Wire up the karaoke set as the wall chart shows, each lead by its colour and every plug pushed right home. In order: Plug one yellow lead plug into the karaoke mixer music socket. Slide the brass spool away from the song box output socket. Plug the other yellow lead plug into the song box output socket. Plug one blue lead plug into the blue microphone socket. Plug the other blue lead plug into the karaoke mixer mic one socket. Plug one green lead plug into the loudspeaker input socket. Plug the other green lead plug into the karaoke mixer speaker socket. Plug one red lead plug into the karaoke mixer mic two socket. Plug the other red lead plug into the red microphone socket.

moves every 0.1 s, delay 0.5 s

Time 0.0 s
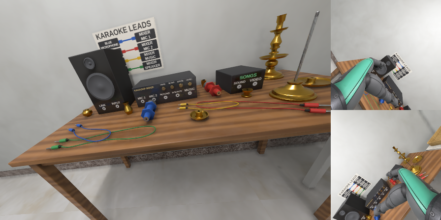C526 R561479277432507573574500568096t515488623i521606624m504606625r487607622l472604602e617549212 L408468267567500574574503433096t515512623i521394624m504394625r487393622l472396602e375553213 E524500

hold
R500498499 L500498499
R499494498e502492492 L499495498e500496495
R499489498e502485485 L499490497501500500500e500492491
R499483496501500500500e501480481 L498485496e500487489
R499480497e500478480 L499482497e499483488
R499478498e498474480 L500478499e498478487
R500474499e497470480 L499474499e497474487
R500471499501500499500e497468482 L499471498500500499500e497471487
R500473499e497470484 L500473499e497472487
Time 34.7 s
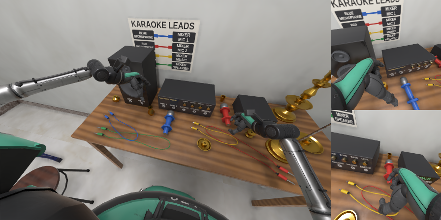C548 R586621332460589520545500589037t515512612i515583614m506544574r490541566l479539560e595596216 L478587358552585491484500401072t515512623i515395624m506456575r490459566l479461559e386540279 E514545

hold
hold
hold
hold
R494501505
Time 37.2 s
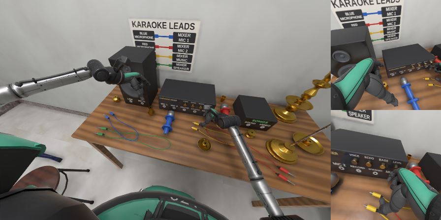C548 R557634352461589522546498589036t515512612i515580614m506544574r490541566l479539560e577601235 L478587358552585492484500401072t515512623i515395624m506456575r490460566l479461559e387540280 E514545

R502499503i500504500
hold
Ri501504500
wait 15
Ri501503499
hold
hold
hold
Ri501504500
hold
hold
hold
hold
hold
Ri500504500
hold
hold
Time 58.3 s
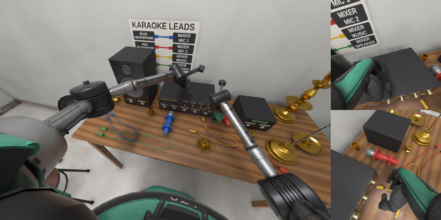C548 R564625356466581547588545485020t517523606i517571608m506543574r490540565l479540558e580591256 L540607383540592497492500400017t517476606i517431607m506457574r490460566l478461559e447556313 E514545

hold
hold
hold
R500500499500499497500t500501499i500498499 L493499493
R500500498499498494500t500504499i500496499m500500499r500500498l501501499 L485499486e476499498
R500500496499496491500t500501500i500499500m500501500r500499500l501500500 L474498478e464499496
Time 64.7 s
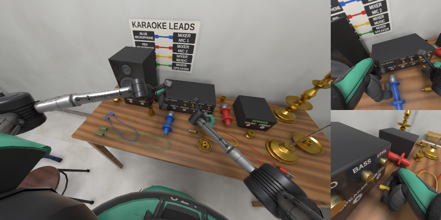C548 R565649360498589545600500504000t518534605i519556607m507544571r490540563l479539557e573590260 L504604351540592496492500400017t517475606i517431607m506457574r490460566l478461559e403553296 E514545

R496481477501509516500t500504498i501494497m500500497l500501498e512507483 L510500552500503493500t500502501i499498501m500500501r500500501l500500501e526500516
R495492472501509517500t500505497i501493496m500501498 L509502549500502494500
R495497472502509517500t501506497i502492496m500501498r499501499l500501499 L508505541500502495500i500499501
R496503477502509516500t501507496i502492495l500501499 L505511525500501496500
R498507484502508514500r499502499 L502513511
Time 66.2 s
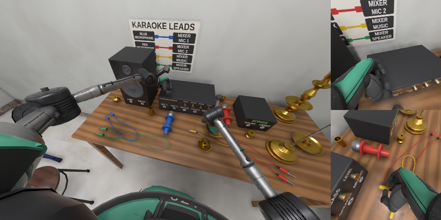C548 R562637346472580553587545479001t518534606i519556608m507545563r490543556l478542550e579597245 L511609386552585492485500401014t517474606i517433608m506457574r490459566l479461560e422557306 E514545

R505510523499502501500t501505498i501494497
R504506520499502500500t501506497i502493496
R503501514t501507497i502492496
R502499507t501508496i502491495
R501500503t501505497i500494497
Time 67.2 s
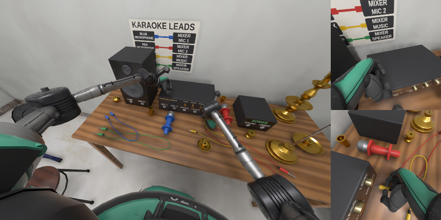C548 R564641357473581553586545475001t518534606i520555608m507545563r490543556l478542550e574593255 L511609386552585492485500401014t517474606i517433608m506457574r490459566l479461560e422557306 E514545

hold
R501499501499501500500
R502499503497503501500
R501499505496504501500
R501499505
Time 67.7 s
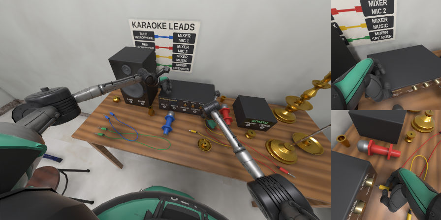C548 R564641358473580553586545475001t518534606i519556608m507545563r490543556l478542550e574593256 L511609386552585492485500401014t517474606i517433608m506457574r490459566l479461560e422557306 E514545

R501500504
R501499504
R501499504
hold
R500499500i501494497
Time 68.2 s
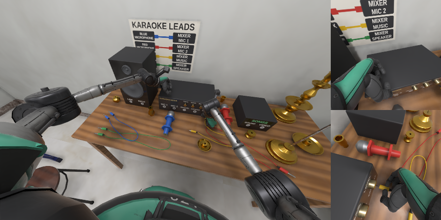C548 R564641359474582551584545470001t518534606i519556608m507545563r490543556l478542550e572591259 L511609386552585492485500401014t517474606i517433608m506457574r490459566l479461560e422557306 E514545

Rt501505498
hold
hold
R500500499
hold
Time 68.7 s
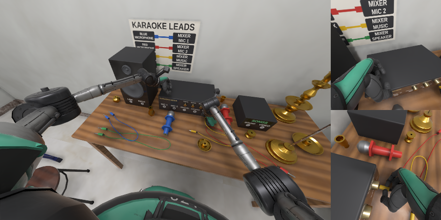C548 R565641360474582550584545470001t518534606i519556608m507545563r490543556l478542550e572590260 L511609386552585492485500401014t517474606i517433608m506457574r490459566l479461560e422557306 E514545

Rt501504498i501495497
R501500501
hold
R500500502
R500500502
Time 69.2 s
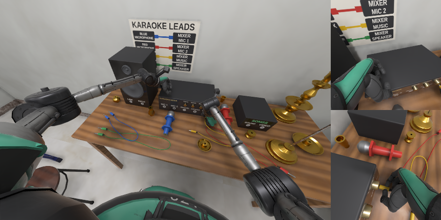C548 R565641360474582551584545470001t518534606i519556608m507545563r490543556l478542550e572591260 L511609386552585492485500401014t517474606i517433608m506457574r490459566l479461560e422557306 E514545

hold
hold
L500500499
L501501492
L502502485
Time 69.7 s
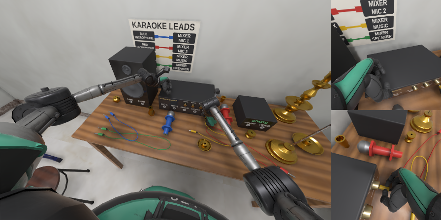C548 R565641361474582551584545470001t518534606i519556608m507545563r490543556l478542550e572590260 L511609386552585492485500401014t517474606i517433608m506457574r490459566l479461560e422557306 E514545

L503503477
L503503474
L503504472
L503504474
L503503479
L502502485
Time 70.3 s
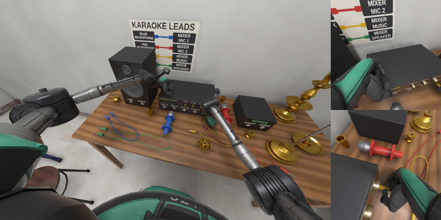C548 R565641361474582551584545470001t518534606i519556608m507545563r490543556l478542550e572590260 L512610383553585492485500401014t517474606i517433608m506457574r490459566l479461560e420558305 E514545

L502501492
L501501497
hold
hold
Rt500505498i501494497l500500501 L507499504500499501500
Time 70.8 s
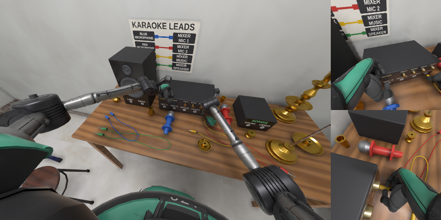C548 R565641361474582551584545470001t518534606i519556608m507545563r490543556l478542550e572590261 L513611370553585492485500401014t517474606i517433608m506457574r490459566l479461560e414560301 E514545

Rt501509496i502491495m500500501r500500501 L516498508500498503500
Rt501510495i502490494 L526496513501498504500
Rt501511495i502489494 L532496517501497505500e536498517
Rm500500499r500501499 L538495521501497506500
L540496522501496507500
L539500520501496507500
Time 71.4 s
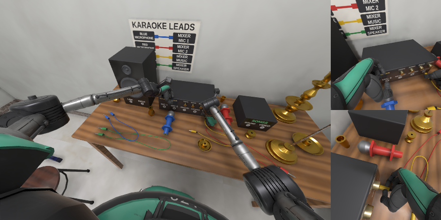C548 R565641361474582551584545470001t518534606i519556608m507545563r490543556l478542551e572590261 L514612368552585492485500401014t517474606i517433608m506457574r490459566l479461560e414560301 E514545

L534504518501496506500
Rt502513493i501487492 L521510512501497504500
Rt502515491i501485490 L508516505501498502500
R500499501t502511494i501489493m500501500l500500499 L500518501501499501500
L499516500
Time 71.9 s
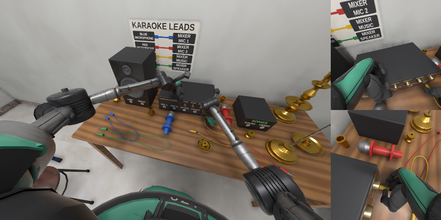C548 R565641361474582551584545470001t518534607i520555608m507545563r490543556l478542551e572590260 L532611379544590495491499400014t517474606i517433608m506457574r490459566l479461560e440560311 E514545

R501499503t502512494 L500514500
R501500504t503514493i503487492l501500500 L500512500
R502500505t502512494i502489493 L500510500
R502500505t503514493i503487492 L500511500
Rt503516491i503485490 Li499499501
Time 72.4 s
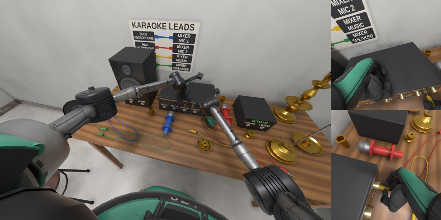C548 R565641361474582551584545470001t518534607i520555608m507545562r490543556l478542551e572590261 L540616383539592497494500400014t517474606i517433608m506457574r490459566l479461560e449561311 E514545

Rt503518489i502483488 Lt499501502
R501501503t503520488i504481487
Rt504522486i505480485 Lt499501503
hold
Lt499502503
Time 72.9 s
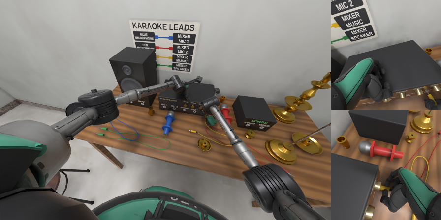C548 R566641363474582551584545470001t518534607i520555608m507546562r490543556l478542551e572590263 L540619384539592498494501400014t518473605i518433607m506457574r490459566l479461560e451563311 E514545

Lt499502503
R501502504 L500514501
R501502505 L500517500t499503504
R502502506 L500518500i499498502
R502502508
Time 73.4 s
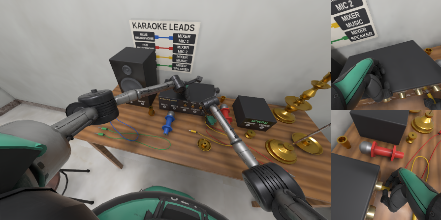C548 R565641363474582551584545470001t517534607i519555608m507546562r490543556l478542551e572589263 L540619384539592498494501400013t518473605i517433607m506457574r490459566l479461560e451562311 E514545

R503502509 Lt498504504
R503501510
R503501510 Lt498504505
R503501510
Lt497505505
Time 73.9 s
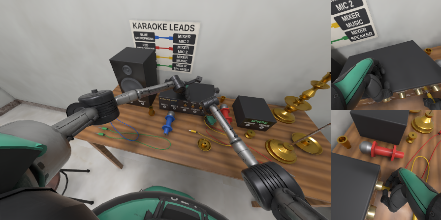C548 R566641364474582551584545470001t517535606i519555608m507546562r490543556l478542551e571589264 L540619384540592498494501400013t518473605i517433607m506457574r490459566l479461560e451563312 E514545

Lt497506505
hold
Lt497507505
hold
R502501506 L499519500t496507505
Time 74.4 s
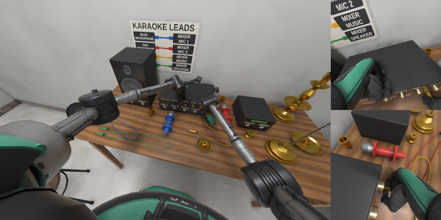C548 R566641365474582551584545470000t517535606i519555608m507546562r490543556l478542551e571588265 L540619384540592498494501400013t518472606i517432607m506457574r490459566l479461560e451563312 E514545

R502501507 L499520500t496508505
R502501508 L500521500
R502501509
hold
Lt495509505i499498502
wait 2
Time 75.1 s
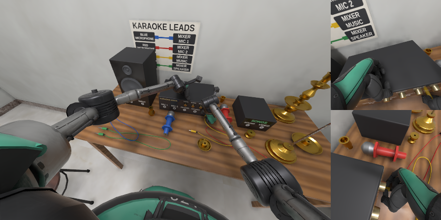C548 R566641366474582551584545470000t517535606i519555608m507546562r490543556l478542551e571587266 L540619384540592498494501400013t518473606i517433608m506457574r490459566l479461560e451563312 E514545

R502501506t503512494i502489493 L499518500t495511505i499496502
R501501505t501500500i500499500 L500515500i499495502
R501501504t500499500i500501500 L500511500t494512505e498500500
R500501503t500498500 L500505499t494512504
Rt500497500i499501499 L499499499t497509502i500499500
R499501500t500497500i499502500 L499494498t500500499i501504498m500500499r500500499l500500499
Rt500491500i498511499m500499504r500498503l500499503 L500494498t502492496i502509496m500500497r500500497l500500497
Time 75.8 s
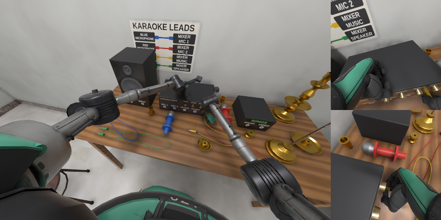C548 R566641366474582551584545470000t517535606i520555608m507546562r490543556l478542551e571587266 L540619385540592498494501400013t518473606i517433608m506457574r490459566l479461560e451563312 E514545

Rt500489500i497515499m500499506r500499503 Lt502486495i502512495
Rt500494500i498510499m500500506r500498506l501498506 Lt501489496m500500497r500500497l501500497
R500499499m500500506r500499504l501499503 L499499500t500503501i499493502m500500502r500500502l500500502
R499491496i500499500m500499505 L498492499i498490504m500500502l500500502
R500481491499499499500t500497500i500503500m500499504r500500502l500500502 L493484498
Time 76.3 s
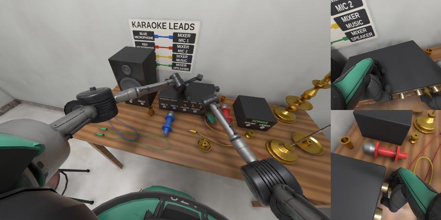C548 R566641365474582551584545470006t516531606i519559608m507545563r490543556l478542551e570587264 L540617383539592497494500400020t515479608i517432608m506457574r490459566l479461559e449561311 E514545

R506473484499498497500t499491502i499509502r500500502 L479483492t500503501m500500502l500500501
R515471478498497495500t498489507i498512507r500500502e524503486 L464488485
R529476475497495493500m499500501r500500502l500500502e533501483 L454494481
R540483474497494492500i499504504e535501480 L451497480
R546489474496494491500t499497502e533501476 L450499480e448494485
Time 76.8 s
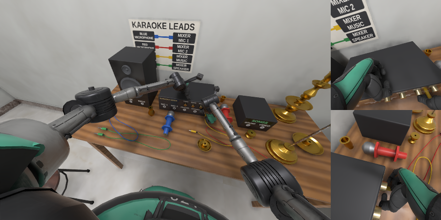C548 R565640364474582551584545470019t516523606i517571607m507544572r490541562l479540556e570588264 L539615383539592498494500400013t517472605i518433607m506457573r490460565l479461559e449560311 E514545

R547492474496494491500t500498501r500499501l501499501e532498476 L449500479e449491481
R547493475497493491500t501499501e532496475 L449500479e452490478
R548494474497493491500e531494473 L449500479e454489475
R548494475497494491500e530492473 L449499479
R548494475497494490500 L450499480
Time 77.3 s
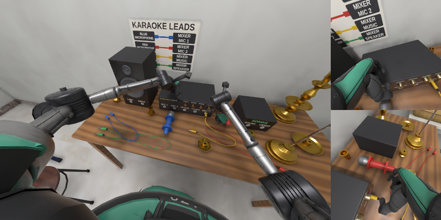C548 R577628354479586546590536474037t515512613i515583614m506544574r490541565l478540559e583590256 L522610376539592499494501400017t517475606i517431608m506457574r490460566l479461559e428559308 E514545

R548496475497494490500 L454500481
R547497475497494491500 L460500483
R541503478497494492500 L470500488
R533509482497495492500 L480500493
R519514490498497495500 L490500496
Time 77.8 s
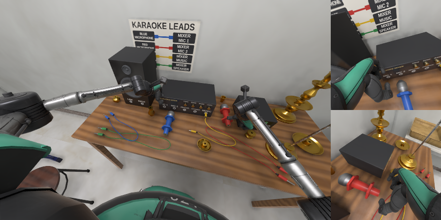C548 R601624341489591540597519483038t515510614i515583615m506544574r490540566l479539560e599587243 L496609365539592498494501400017t517475606i517431608m506457574r490460566l479461559e404554296 E514545

R507514497499499497500e503498495
R500510500
hold
R500501500
hold
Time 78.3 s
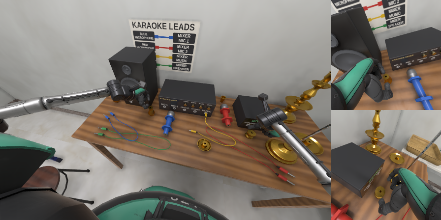C548 R624625329500594534600503493038t515510614i515583615m506544574r490540566l479539560e610582229 L478609358539592498494500400017t517475606i517431608m506457574r490460566l479461559e391547284 E514545

L500500500
hold
R499501501t500501499
R498506503501499500500
R498513506t500500499
R498519508
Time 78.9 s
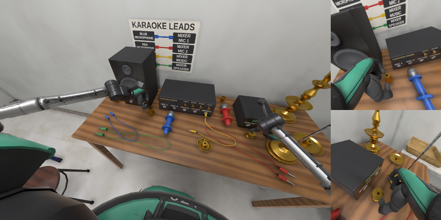C548 R626629328502594534600500494038t515510614i515583615m506544574r490540566l479539560e611582228 L477609358539592498494500400017t517475606i517431608m506457574r490460566l479461559e390547283 E514545

R498520509
R498519506
R499517502
R499515500
R500512500
R500507500
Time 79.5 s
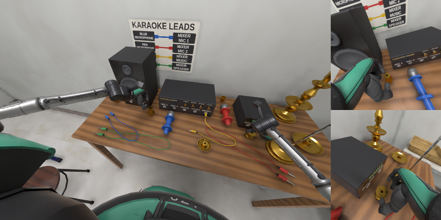C548 R625635331501594534600500495038t515511613i515583615m506544574r490540566l479539560e609584230 L477609358539592498494500400017t517475606i517431608m506457574r490460566l479461559e390547283 E514545

hold
hold
Rt500503496i501497496
Rt500505494i501495493
Rt501505495
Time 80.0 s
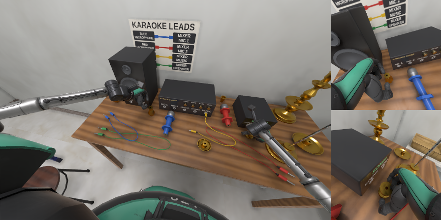C548 R624643332501594534600500495038t515511613i515583615m506544574r490540566l479539560e606586232 L477609357539592498494500400017t517475606i517431608m506457574r490460566l479461559e390547283 E514545

Rt501504497i501496497
Rt501505498i501496499
Rt501505499i501495500
Rt500505500i500495500
Rt499499500i500495500
Rt500500499i500499500
Rt500503499i500496498m501500498r500500498l500501498
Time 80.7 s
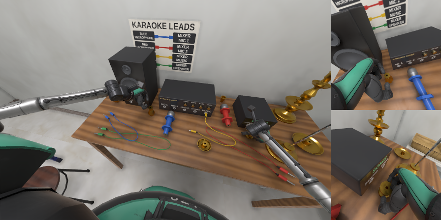C548 R624643332501594534600500495028t516517607i516577608m506544574r490540566l479539560e605586232 L477609357539592498494500400017t517475606i517431608m506457574r490460566l479461559e390547283 E514545

Rt501508498i501494497m501500497r500500497l501500497
Rm500500497r500500497l501500497
Rt501508499i501493498m500500497r500500497l501500497
Ri501492498m500500497r500500497
Rm500500497r500500497l500500498
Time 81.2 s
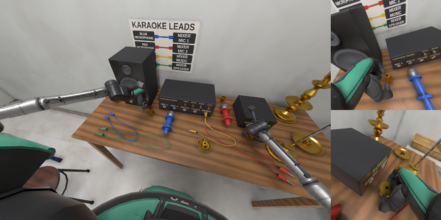C548 R624643332501594534600500495025t516518606i517572608m506544574r490540566l479539560e605586232 L477609357539592498494500400017t517475606i517431608m506457574r490460566l479461559e390547283 E514545

Rm500500497r500500497l500500498
hold
Rt500508498m500500497r500501497l500501498
hold
Rm500500497l500501498
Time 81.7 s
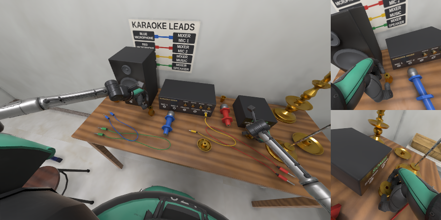C548 R624643332501594534600500495022t516521606i517572607m506544570r490540562l479539556e605586232 L477609357539592498494500400017t517475606i517431608m506457574r490460566l479461559e390547283 E514545

hold
Rt501508498m500501498r500501499l500501499
hold
R499499500
R496496500r499502499l500501500
R491493499
R485493499
